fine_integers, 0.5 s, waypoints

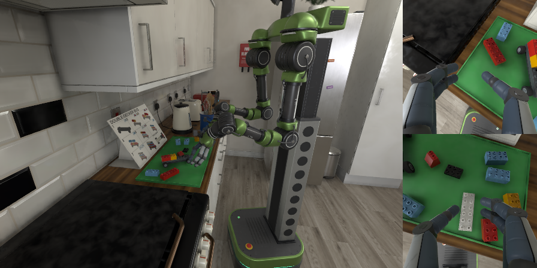R 446 -91 978, 61 -5 -79, 9 -99 13, 38, tips 0 -28 146, 12 27 147, -12 27 146. L 528 281 1024, 58 22 -78, 24 -97 -9, 42, tips 0 31 145, 12 -29 147, -12 -29 147. Base. Camera 557 1092 1460, -8 -93 -35, -100 9 0
44636,-9076,97848,28863,1943,9690,3767,0,-2790,14556,1151,2698,14657,-1152,2675,14637,52825,28074,102357,-28079,-2990,-9519,4242,0,3058,14543,1151,-2894,14662,-1152,-2894,14662,0,0,0

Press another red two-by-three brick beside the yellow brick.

40380,-13850,97111,28894,1286,9498,3762,0,-2779,14577,1152,2728,14688,-1152,2668,14707,52812,28077,102360,-28069,-2988,-9514,4299,0,3085,14548,1151,-2930,14669,-1151,-2930,14669,-4,-9,-3
